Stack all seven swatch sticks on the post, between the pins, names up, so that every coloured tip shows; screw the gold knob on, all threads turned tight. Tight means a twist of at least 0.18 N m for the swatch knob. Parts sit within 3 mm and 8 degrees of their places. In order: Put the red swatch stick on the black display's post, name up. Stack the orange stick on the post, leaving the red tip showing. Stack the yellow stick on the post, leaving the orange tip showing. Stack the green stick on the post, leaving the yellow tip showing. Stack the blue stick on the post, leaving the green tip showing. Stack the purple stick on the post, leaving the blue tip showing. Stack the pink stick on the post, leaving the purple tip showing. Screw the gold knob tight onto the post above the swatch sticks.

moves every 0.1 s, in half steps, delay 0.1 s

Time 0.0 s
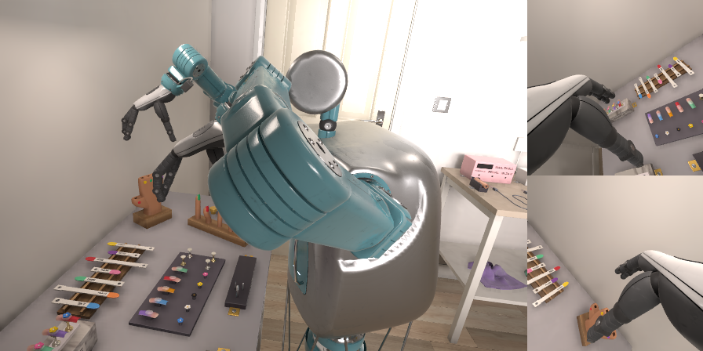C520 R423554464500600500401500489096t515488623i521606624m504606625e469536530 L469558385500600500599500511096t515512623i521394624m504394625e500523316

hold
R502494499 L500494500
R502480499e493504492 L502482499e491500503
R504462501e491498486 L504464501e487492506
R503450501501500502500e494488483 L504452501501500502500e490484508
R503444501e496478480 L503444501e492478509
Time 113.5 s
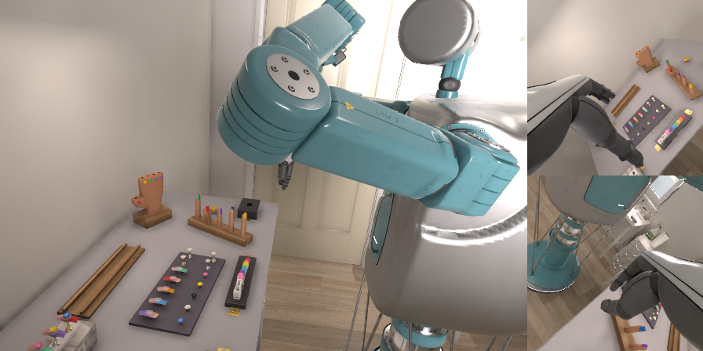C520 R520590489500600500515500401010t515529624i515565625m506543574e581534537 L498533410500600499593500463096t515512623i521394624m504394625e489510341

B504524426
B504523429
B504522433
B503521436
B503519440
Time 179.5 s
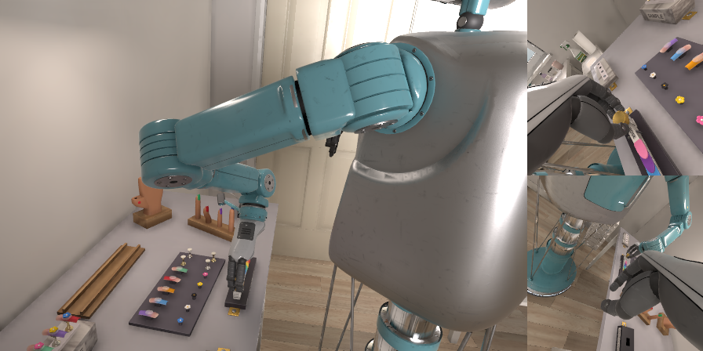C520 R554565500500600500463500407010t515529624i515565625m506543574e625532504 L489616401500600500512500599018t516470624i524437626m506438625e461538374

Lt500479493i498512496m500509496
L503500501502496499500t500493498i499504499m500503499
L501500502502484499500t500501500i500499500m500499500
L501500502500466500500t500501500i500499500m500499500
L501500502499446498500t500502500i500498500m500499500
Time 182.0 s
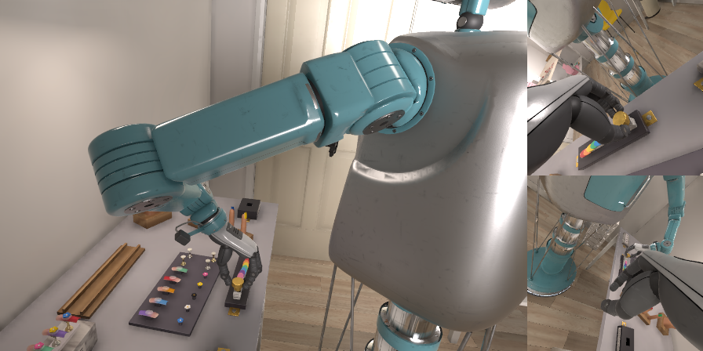C520 R554565500500600500463500407010t515529624i515565625m506543574e625532504 L489616401500600500400500500020t516471624i524436626m506437625e459533344

Lt501485496i499506498m500507497
Lt502475491i498511496m499511494
Lt502473490i498513496m499513494
Lt503473490i498514496m499514494
Li498514495
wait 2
L500500500500522500500
L501500502500544500500
L501500502500548500500e496506539
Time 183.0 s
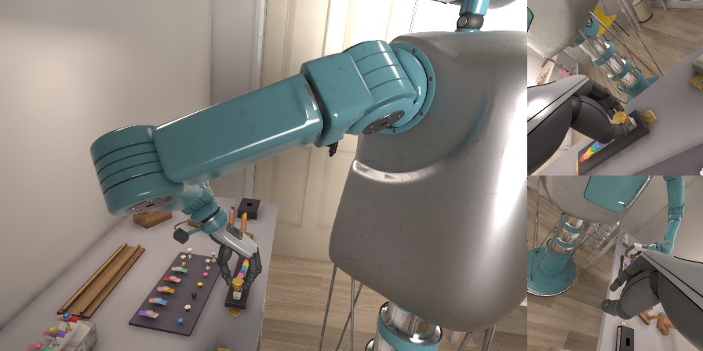C520 R554565500500600500463500407010t515529624i515565625m506543574e625532504 L489616401500600500401500515018t516470624i523437625m506438625e459535347

L500500500500544500500
L500500500500542500500
L500500500500540500500
L500500500500540500500t500473490m500512495
L500500500500540500500
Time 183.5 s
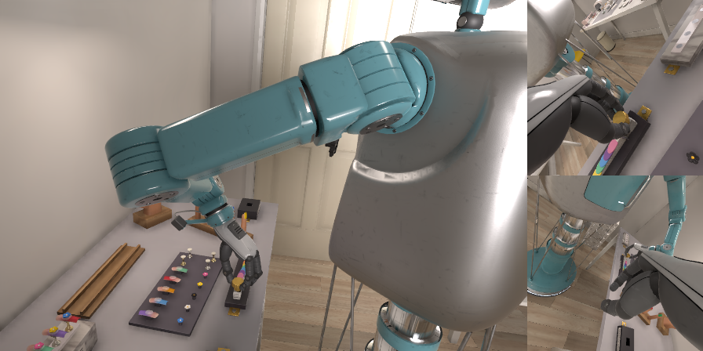C520 R554565500500600500463500407010t515529624i515565625m506543574e625532504 L489616401501600500412500548018t517470624i523437625m506438625e459536354

L500500500500540500500
L500500500501540502500
L501500502501540502500
L501500502500540500500
L501500502500542500500e501498529
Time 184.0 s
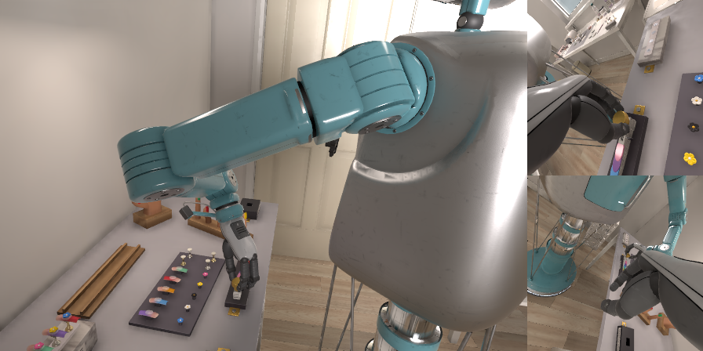C520 R554565500500600500463500407010t515529624i515565625m506543574e625532504 L489616401500600500439500579018t516470624i523436625m506438625e460538363

L501500502500542500500
L501500502500540500500
L501500502500540500500
L501500502500540500500
L501500502500540500500
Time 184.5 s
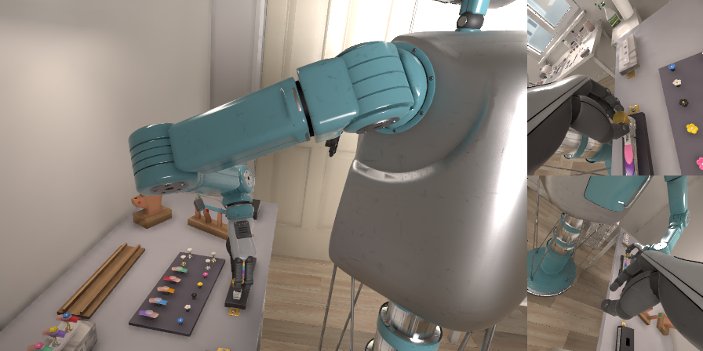C520 R554565500500600500463500407010t515529624i515565625m506543574e625532504 L489616401500600500469500595018t516470624i523436625m506438625e460538368

L501500502500540500500
L501500502500540500500
L501500502502540499500
L501500502502538499500
L501500502501524502500
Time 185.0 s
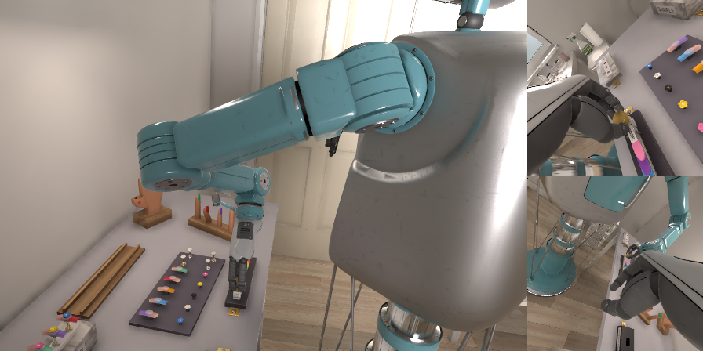C520 R554565500500600500463500407010t515529624i515565625m506543574e625532504 L489616401501600500509500600018t516470624i523436625m506438625e461538373

hold
hold
Lt500480493i499511497m500510496
L503500501502496499500t500493498i500504499m500504499
L501500502502484499500t500501500i500499500m500499500
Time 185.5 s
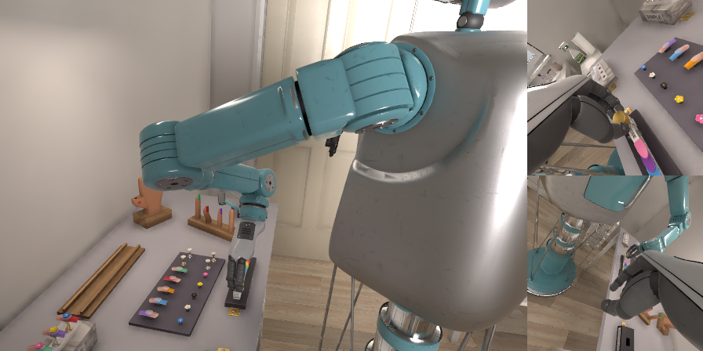C520 R554565500500600500463500407010t515529624i515565625m506543574e625532504 L489616401500600500512500599018t516470624i524436625m506437626e461538374

L500500500500466500500i499499500m500499500
L500500500500446500500t500502500i499498500m500499500
L500502500499430498500t500502500i499498500m500499500e493496473
L498500501499424498500t501504500i500497500m500497500
L498500501500422500500m500497499
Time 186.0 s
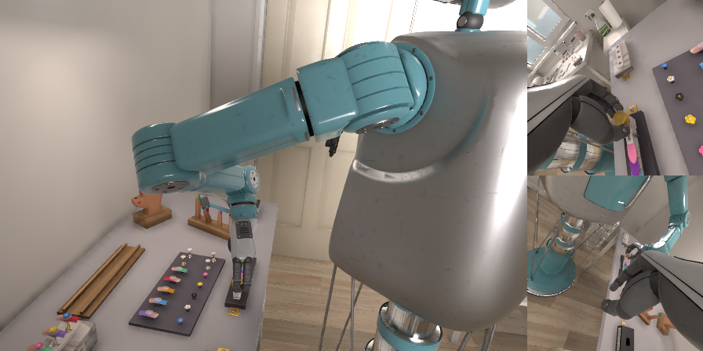C520 R554565500500600500463500407010t515529624i515565625m506543574e625532504 L489616401500600500463500593025t516473624i523432626m506434626e460538368

L499500498500422500500i500499500
L499500498500424500500t500501500
L499500498500424500500t499500500i500501500m500499500
L500500500500424500500
L500500500500424500500
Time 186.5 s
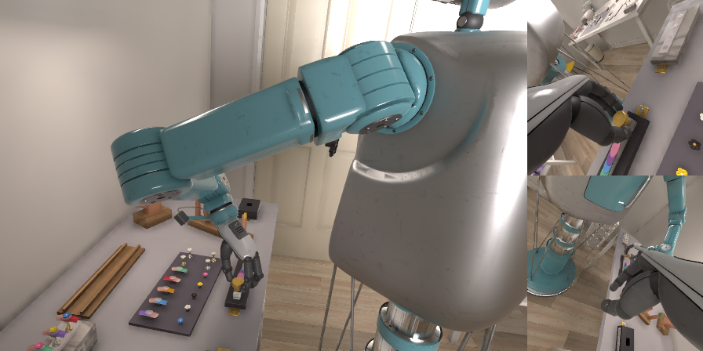C520 R554565500500600500463500407010t515529624i515565625m506543574e625532504 L489616401500600500411500546029t516475624i523432626m506431625e459537355

L500500500502426499500e498480444
L499500498502440499500
L497500499500456500500i500499500
L500500500499476498500
hold
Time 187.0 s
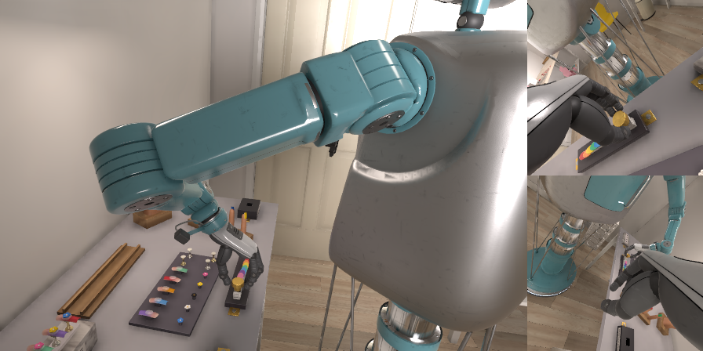C520 R554565500500600500463500407010t515529624i515565625m506543574e625532504 L489616401500600500400500499029t515475624i523431626m506431625e459533344

hold
Lt500497500i500503500m500503500
Lt500495500i500506500m500505500
hold
Lt500496500i500506500m500505500
Lt500501500i500501500m500505500
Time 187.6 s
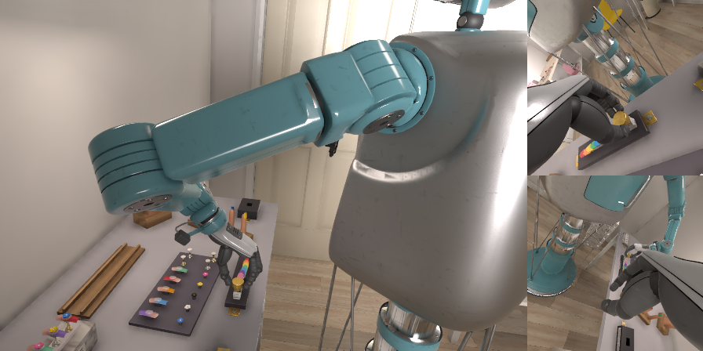C520 R554565500500600500463500407010t515529624i515565625m506543574e625532504 L489616401501600500400501499021t516472625i524436626m506436626e459533344

Lt500499500i500502500m500501500
Lt501488497i499507498m500504498
Lt502477493i498512496m500508496
Lt502479493
Lt502479493i498512496m500509496
Lm499510496
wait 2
L500500500501522502500
L500500500501542502500
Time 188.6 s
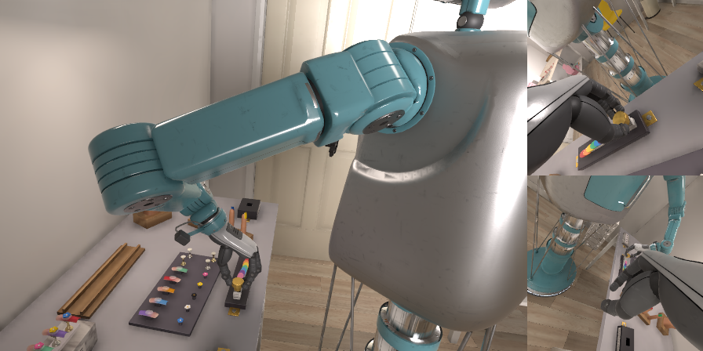C520 R554565500500600500463500407010t515529624i515565625m506543574e625532504 L489616401500600500400500501018t516470624i524437626m505438625e459534345

L500500500500548500500
L500500500500544500500
L500500500500542500500
L500500500500540500500
L500500500500540500500
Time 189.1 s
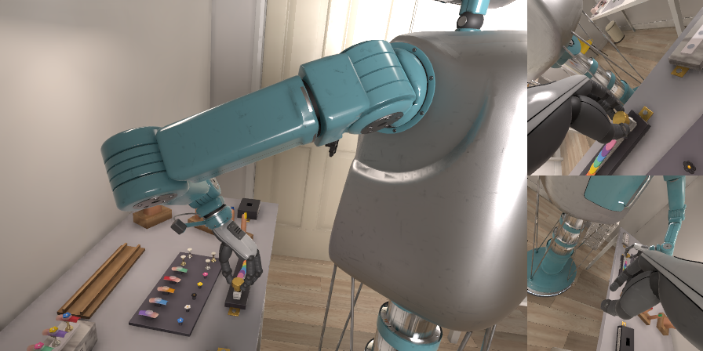C520 R554565500500600500463500407010t515529624i515565625m506543574e625532504 L489616401500600500409500541018t516470624i523437626m505438625e459536354

L500500500500540500500
L501500502500540500500e499500534
L501500502500540500500t500479493
L501500502501542502500
L500500500501542502500t500477492i498514496
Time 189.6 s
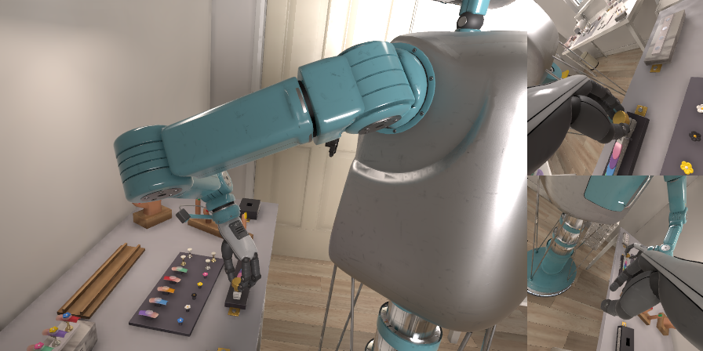C520 R554565500500600500463500407010t515529624i515565625m506543574e625532504 L489616401501600500430500571018t516470624i523437626m505438625e459537362

L501500502500540500500t501474490i498515495m500511495
L501500502500540500500t501473490i498516495m500512495
L501500502500540500500t501472489i498516494
L501500502500540500500
L501500502500540500500
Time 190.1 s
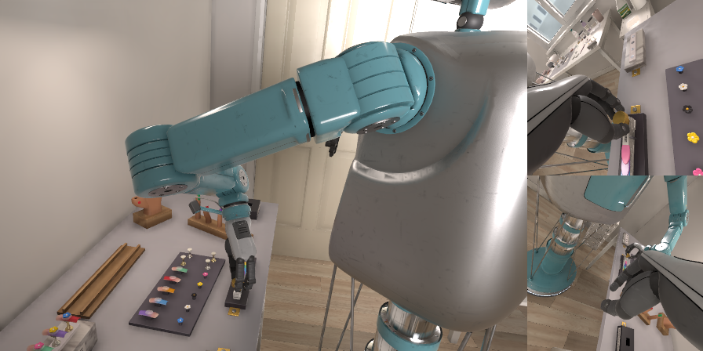C520 R554565500500600500463500407010t515529624i515565625m506543574e625532504 L489616401500600500461500592018t516470624i524437626m505438625e460538368

L501500502500540500500
L501500502502540499500
L501500502502540499500
L501500502501540502500
L501500502501538502500
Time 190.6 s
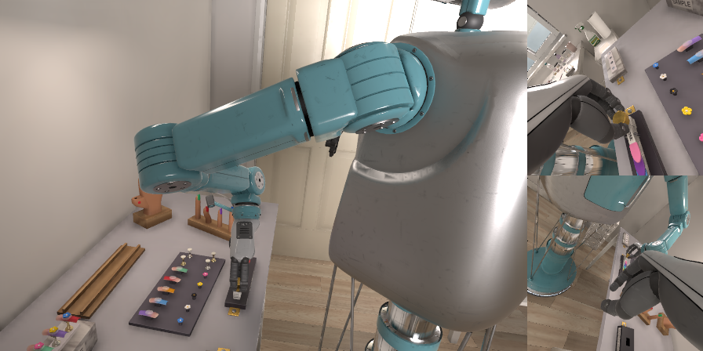C520 R554565500500600500463500407010t515529624i515565625m506543574e625532504 L489616401501600500494500600017t515470624i524437626m505438625e461538371

L501500502500524500500
hold
hold
Lt501479493i498512496m500510496
L503500501502496499500t500493498i499504499m500503499
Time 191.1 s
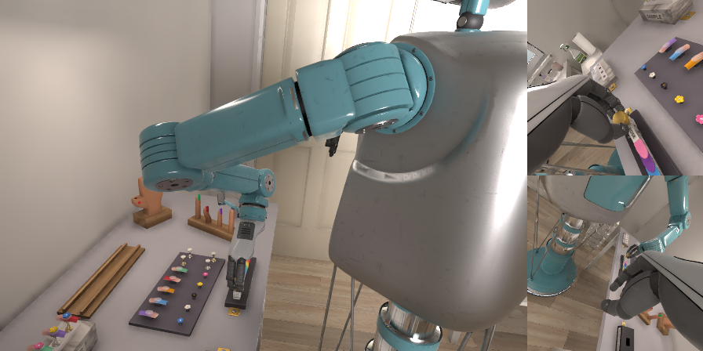C520 R554565500500600500463500407010t515529624i515565625m506543574e625532504 L489616401500600499512501599018t515470624i524437626m506438625e461539374

L501500502502478499500t500501500i500499500m500499500
L500500500500454500500t500501500i500499500m500499500
L500500500500426500500t500502500i500499500m500499500e493496473
L500500500500406500500t500502500i500498500m500499500
L500500500500396500500t501504500i499495500m500496500
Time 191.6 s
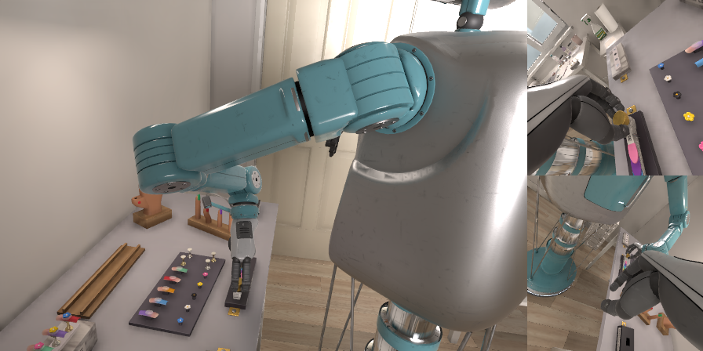C520 R554565500500600500463500407010t515529624i515565625m506543574e625532504 L489616401500600500464500593023t515472624i525434626m506435626e460538368

L499500498500394500500i499496499m500496499
L497500499500394500500i499498499
L497500499502394499500m501499500e494482424
L499500498502396499500
L499500498499396498500
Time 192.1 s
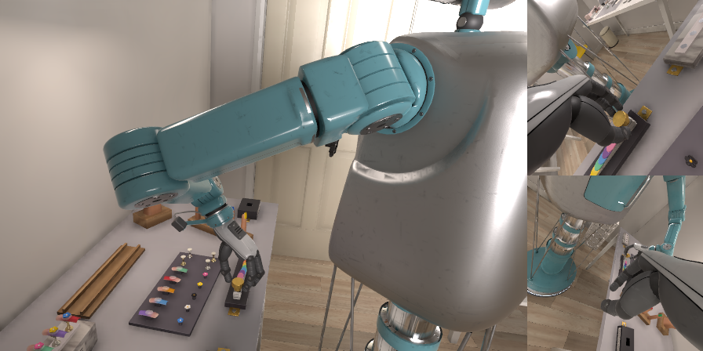C520 R554565500500600500463500407010t515529624i515565625m506543574e625533504 L489616401500600500402500522030t515476624i524431625m506431625e459535349

L499500498499396498500
L501500497502396499500
L502500499502398499500
L501500497500402500500
L502500499500418500500
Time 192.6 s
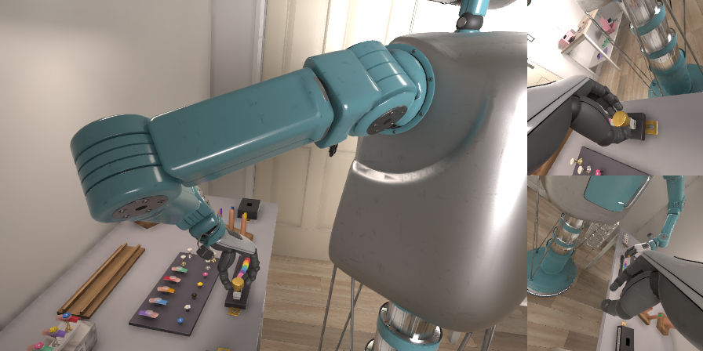C520 R554565500500600500463500407010t515529624i515565625m506543574e625533504 L489617401500600499425499434030t515476624i524431625m507431626e462527330

L504500499502436499500
L504500499502446499500
L502498499500450500500
L503498501499448498500e518510473
L503500501500446500500
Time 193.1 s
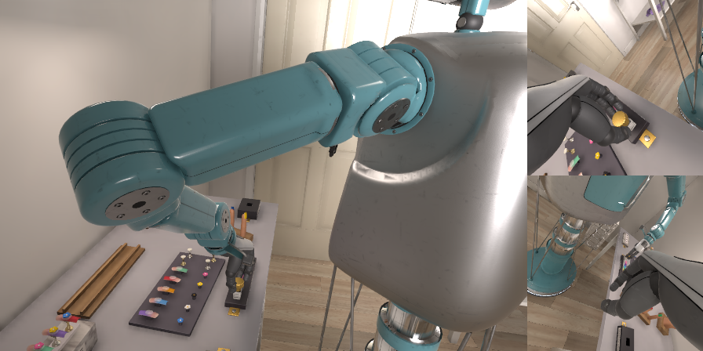C520 R554565500500600500463500407010t515529624i515565625m506543574e625532504 L489616401500600500468500405030t515476624i524431625m507431626e465525323

L502502499500446500500
L500500500502446499500
L498500501500446500500
L498500501500448500500
L499500503501466502500
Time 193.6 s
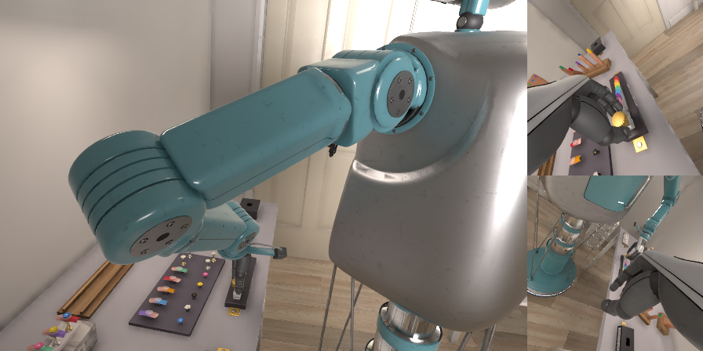C520 R554565500500600500463500407010t515529624i515565625m506543574e625532504 L489617401501600500516500401030t515476624i524431625m507431626e470531318

L500500500501486502500
L500500500
Lt500498500i500501500m500503500
Lt500495500i500504500m500506500
hold
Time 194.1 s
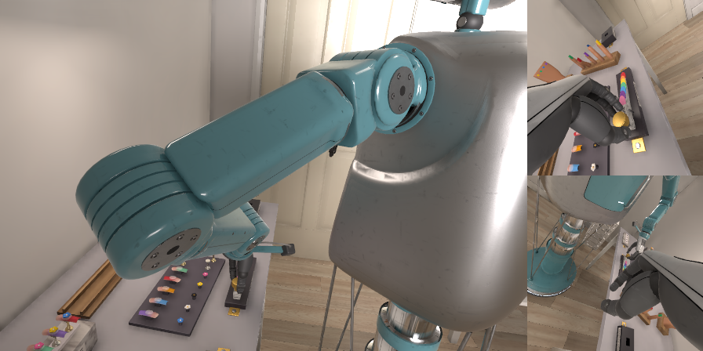C520 R554565500500600500463500407010t515529624i515565625m506543574e625532504 L489616401500600500522500403026t516474624i524432625m507434626e471533317

Lt500496500i500504500m500506499
Lt500501500i500504500m500500499
Li500504500
Lt500498499i500499500m500502499
Lt500493499i500501499m500505499
Lt500489498i499503499m499507499
Lt500491498i499504499
Li499504499m499506498
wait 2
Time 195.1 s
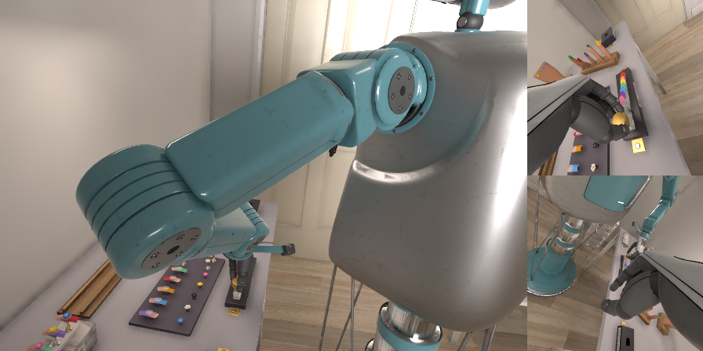C520 R554565500500600500463500407010t515529624i515565625m506543574e625532504 L489616401500600500522500402021t515471624i523436625m506436626e471533317

L500500500500522500500
L500500500500542500500
L499500498499552498500
L500500500499556498500
L500500500500556500500
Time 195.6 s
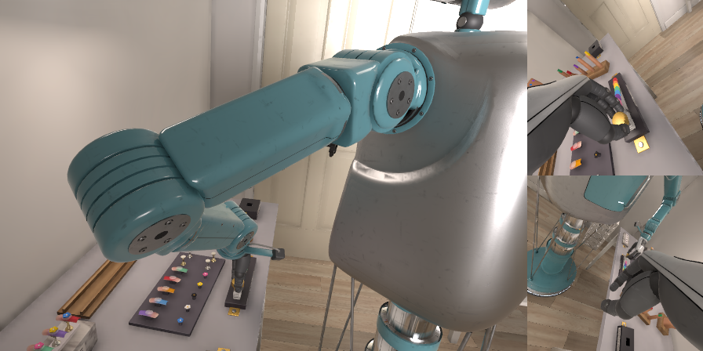C520 R554565500500600500463500407010t515529624i515565625m506543574e625532504 L489617401500600500492500400020t516471624i523436625m506436625e467528320

L500500500500556500500t499491498
L500500500500554500500m501506498e479486530
L498502501500554500500t499490497i500504499
L498502501500554500500t499489497
L500502500500564500500t498488497i499505499m500507497
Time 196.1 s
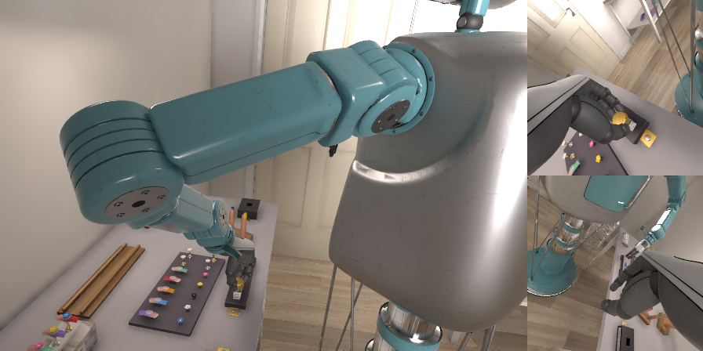C520 R555565500500600500463500407010t515529624i515565625m506543574e625533504 L489617401500600500446500416020t517471624i524436625m507436625e462525327

L500500500500584500500i499505499
L500500500500600500500e486528559
L501500502500606500500
L501502502500608500500
L501502502500608500500
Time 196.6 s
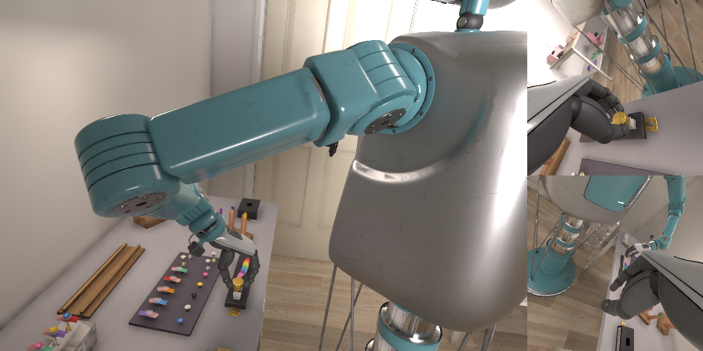C520 R554565500500600500463500407010t515529624i515565625m506543574e625532504 L489616401500600500404500472020t516471624i524436625m507436625e460530338

L501500502500606500500e495524586
L501500502498606501500
L501502502499608503500
L503502501501608502500
L503502501501608502500e508508569
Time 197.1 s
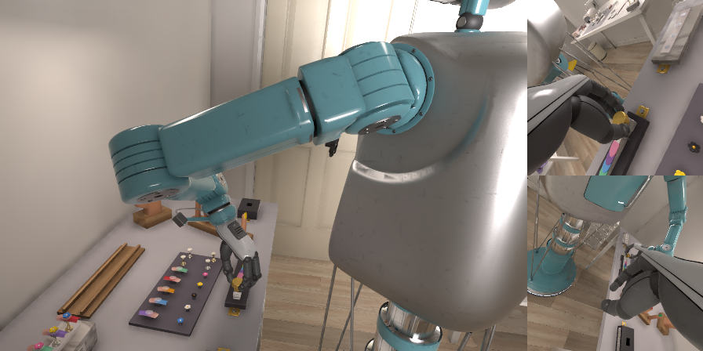C520 R554565500500600500463500407010t515529624i515565625m506543574e625532504 L489617401501600500423500564019t516471624i524436625m507436625e459537359

L503502501501608502500
L503500501501598502500t499493498i500503499m500504498
L503500501500578500500t500499500i500501500m500501500
L503502501500546500500t500501500i500499500m500499500
L503502501501500502500t500502500i500498500m500499500
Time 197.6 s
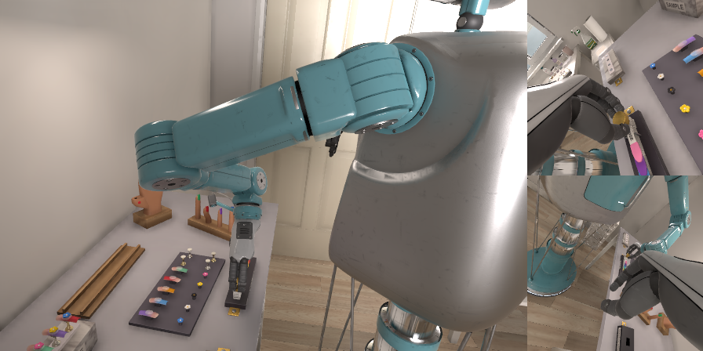C520 R554565500500600500463500407010t515529624i515565625m506543574e625532504 L489616401501600500505500600021t517472624i524436625m507436625e461538373

L501502502501456502500t500502500i500498500m500498500
L500500500500420500500t500503500i500498500m500497500
L498500501499402498500i499498500
L498500501499396498500m500498500e490492446
L499500498500396500500t499501500
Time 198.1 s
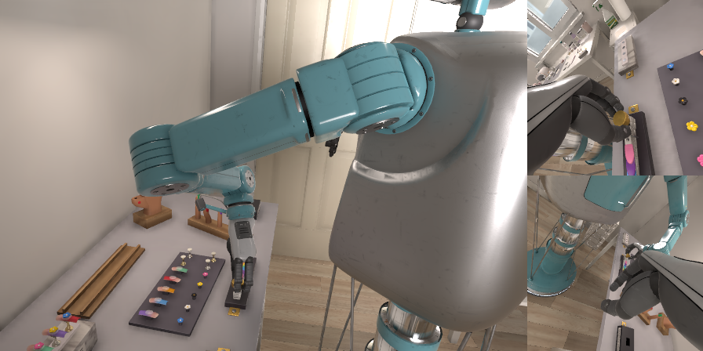C520 R554565500500600500463500407010t515529624i515565625m506543574e625532504 L489617401500600500450500587027t516475624i524432625m507432625e460538364

L499500498500396500500m500499500
L499500498500396500500t499500500
L499500498500396500500
L500500500500396500500e501472422
L500500500502396499500
